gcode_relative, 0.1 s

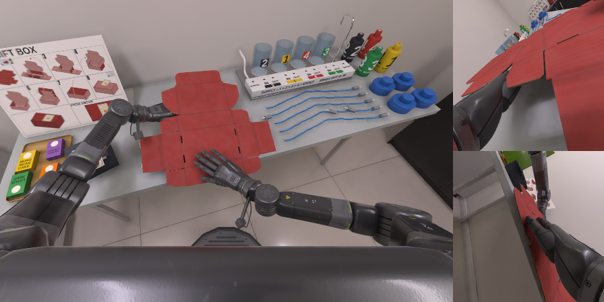R 355 25 836, 62 23 -75, 29 82 49, 34, tips 60 100 77, 27 145 96, 5 154 102, -17 145 97, -40 121 88. L 569 217 853, 23 -23 -94, -42 85 -31, 30, tips 55 -104 75, 27 -144 96, 4 -153 102, -18 -145 97, -39 -121 88. Base. Head 0 58. Camera 61 1 1456, 53 0 -85, 0 -100 0

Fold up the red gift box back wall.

T1 G91 G1 X3.7 Y1.2 Z9.6 A-1.1 B4.7 C0.2 S30.5
T1 M100 (thumb) -1.4 0.6 -0.8
T2 G91 G1 X0.0 Y0.0 Z0.0 A0.0 B0.0 C0.0 S29.7
